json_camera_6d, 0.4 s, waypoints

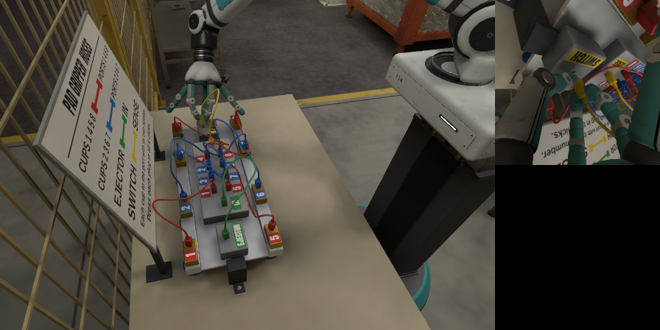R -131 -146 879, -4 99 16, -3 16 -99, 16, tips 0 -15 147, 112 -37 130, 11 12 147, -11 13 147, -112 -36 130. Base. Camera 668, 1 -69 -73
{"arm": {"position": [-0.131, -0.146, 0.879], "rotation": [0.999, 0.042, -0.027, -0.034, 0.159, -0.987], "gripper": 0.016, "thumb": [0.000, -0.015, 0.147], "index": [0.112, -0.037, 0.130], "middle": [0.011, 0.012, 0.147], "ring": [-0.011, 0.013, 0.147], "little": [-0.112, -0.036, 0.130]}, "base": [0.000, 0.000, 0.000]}

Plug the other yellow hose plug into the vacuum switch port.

{"arm": {"position": [-0.131, -0.140, 0.887], "rotation": [0.999, 0.042, -0.028, -0.034, 0.158, -0.987], "gripper": 0.021, "thumb": [0.000, -0.015, 0.146], "index": [0.112, -0.036, 0.130], "middle": [-0.022, 0.008, 0.130], "ring": [0.022, 0.007, 0.129], "little": [-0.113, -0.037, 0.129]}, "base": [0.000, 0.000, 0.000]}
